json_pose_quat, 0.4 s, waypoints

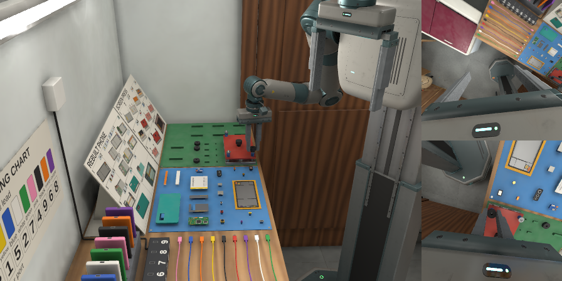R 150 -451 72, 0 -1 -100, 87 -49 0, 26. L 499 153 562, 0 0 -100, 0 -100 0, 128. Base. Camera 1152 577 843, -54 -70 -46, -79 62 -2
{"right": {"position": [0.150, -0.451, 0.072], "rotation": [0.002, 0.862, 0.506, -0.003], "gripper": 0.026}, "left": {"position": [0.499, 0.153, 0.562], "rotation": [0.000, -1.000, 0.000, 0.001], "gripper": 0.128}, "base": [0.000, 0.000, 0.000]}

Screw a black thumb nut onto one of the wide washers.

{"right": {"position": [0.151, -0.449, 0.071], "rotation": [0.000, 0.998, 0.055, -0.001], "gripper": 0.020}, "left": {"rotation": [0.000, -1.000, -0.001, 0.001]}, "base": [0.000, 0.000, 0.001]}
